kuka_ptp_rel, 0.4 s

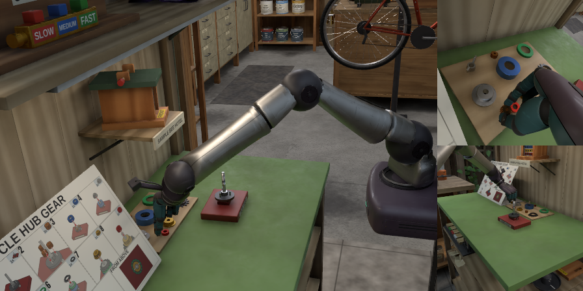R joints -30 58 5 59 130 -61 -58, 687 261 48, 21 12 -97, 50 -87 0, 4, tips 15 32 125, 16 58 126, 6 44 64, -10 41 57, -22 41 52. Torso joints 672. Base. Camera 156 1264 770, 30 -87 -40, -95 -29 -7

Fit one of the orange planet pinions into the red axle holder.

PTP_REL {A1 0.57, A2 -13.37, A3 -0.76, A4 17.44, A5 0.17, A6 0.56, A7 6.19}
GRIP(0.0)
SET_thumb({thumb_x -0.1, thumb_y -1.9, thumb_z 0.0})
SET_index({index_x 0.0, index_y 2.0, index_z 0.0})
SET_middle({middle_x 0.0, middle_y -0.7, middle_z 2.5})
SET_ring({ring_x 0.8, ring_y 0.3, ring_z 2.4})
SET_little({little_x -0.3, little_y -0.1, little_z 2.4})
